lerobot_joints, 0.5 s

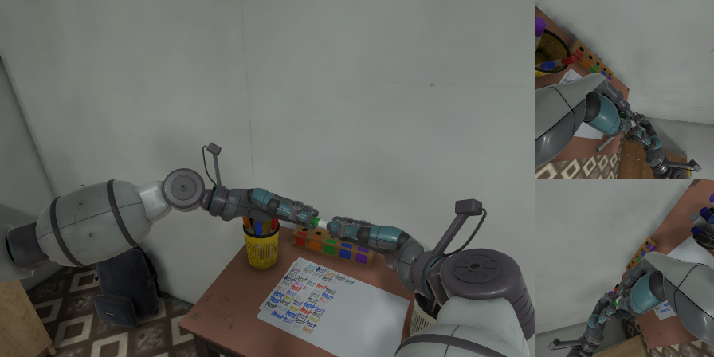R joints 16 20 -3 93 83 -67 49, 624 -129 251, -11 99 -2, 82 8 -57, 4, tips 21 46 153, 33 68 154, 9 72 154. L joints 15 18 -25 103 57 -38 79, 617 -59 251, 11 -99 0, -82 -9 57, 4, tips 22 -45 153, 33 -67 154, 9 -73 155. Torso joints 561. Base. Camera 182 -328 595, 68 58 -45, 64 -77 -2
{"right_j1.pos": 15.6, "right_j2.pos": 20.4, "right_j3.pos": -3.0, "right_j4.pos": 92.9, "right_j5.pos": 83.2, "right_j6.pos": -66.5, "right_j7.pos": 48.7, "right_grip.pos": 3, "right_thumb_x.pos": 21.0, "right_thumb_y.pos": 45.8, "right_thumb_z.pos": 152.8, "right_index_x.pos": 33.3, "right_index_y.pos": 67.7, "right_index_z.pos": 154.0, "right_middle_x.pos": 8.7, "right_middle_y.pos": 72.3, "right_middle_z.pos": 154.2, "left_j1.pos": 14.5, "left_j2.pos": 18.0, "left_j3.pos": -25.1, "left_j4.pos": 102.7, "left_j5.pos": 57.0, "left_j6.pos": -38.0, "left_j7.pos": 78.7, "left_grip.pos": 3, "left_thumb_x.pos": 21.5, "left_thumb_y.pos": -45.2, "left_thumb_z.pos": 153.4, "left_index_x.pos": 33.3, "left_index_y.pos": -66.8, "left_index_z.pos": 154.1, "left_middle_x.pos": 9.4, "left_middle_y.pos": -72.6, "left_middle_z.pos": 155.4, "t1.pos": 560.8, "forward.pos": 0.0, "left.pos": 0.0, "turn_left.pos": 0.0}

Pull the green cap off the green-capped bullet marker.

{"right_j1.pos": 15.8, "right_j2.pos": 21.3, "right_j3.pos": -2.1, "right_j4.pos": 91.9, "right_j5.pos": 84.4, "right_j6.pos": -67.3, "right_j7.pos": 47.8, "right_grip.pos": 0, "right_thumb_x.pos": 22.4, "right_thumb_y.pos": 61.4, "right_thumb_z.pos": 147.5, "right_index_x.pos": 32.3, "right_index_y.pos": 60.6, "right_index_z.pos": 151.5, "right_middle_x.pos": 8.2, "right_middle_y.pos": 62.2, "right_middle_z.pos": 150.0, "left_j1.pos": 14.5, "left_j2.pos": 18.2, "left_j3.pos": -25.0, "left_j4.pos": 102.7, "left_j5.pos": 57.3, "left_j6.pos": -37.9, "left_j7.pos": 78.5, "left_grip.pos": 0, "left_thumb_x.pos": 20.6, "left_thumb_y.pos": -61.9, "left_thumb_z.pos": 147.0, "left_index_x.pos": 32.3, "left_index_y.pos": -61.0, "left_index_z.pos": 151.8, "left_middle_x.pos": 8.2, "left_middle_y.pos": -59.1, "left_middle_z.pos": 148.0, "t1.pos": 560.8, "forward.pos": 0.0, "left.pos": 0.1, "turn_left.pos": 0.0}
